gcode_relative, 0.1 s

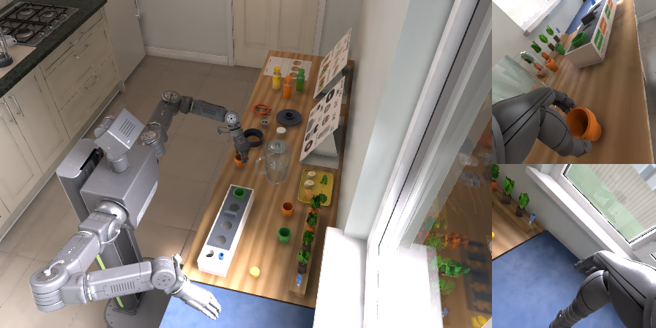R 468 -361 1112, 0 0 -100, 100 0 0, 81, tips 13 -10 103, 18 89 104, 3 90 105, -11 90 102, -24 88 86. L 368 490 907, 0 1 -100, -71 70 0, 47, tips 13 -10 104, 20 -70 105, 5 -69 105, -8 -34 52, -17 -34 47. Base. Camera 738 -881 2306, -17 68 -71, 97 24 0

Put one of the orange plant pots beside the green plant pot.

T2 G91 G1 X0.2 Y-2.4 Z17.4 A0.0 B0.0 C0.0 S32.0
